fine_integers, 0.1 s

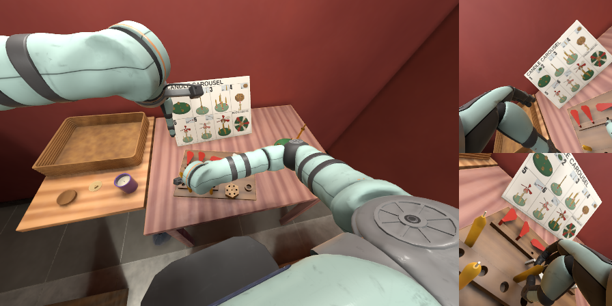R 429 -76 54, 0 0 -100, 87 -50 0, 8, tips 14 24 91, 15 54 92, 5 36 63. L 467 -1 335, 0 0 -100, -100 0 0, 81, tips 13 10 103, 18 -89 104, 3 -90 105. Camera 131 -28 605, 55 -24 -80, -35 -94 4
42880,-7563,5351,27182,15730,-30,837,1427,2427,9090,1463,5414,9187,530,3634,6269,46742,-124,33495,22210,-22210,-34,8060,1269,1031,10332,1783,-8903,10426,343,-8952,10525

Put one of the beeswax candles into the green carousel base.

42883,-7565,5357,27181,15727,-33,333,1505,2717,9081,1463,4914,9187,529,3645,6275,46741,-112,33495,22214,-22214,-21,8060,1269,1031,10332,1783,-8903,10426,343,-8953,10525
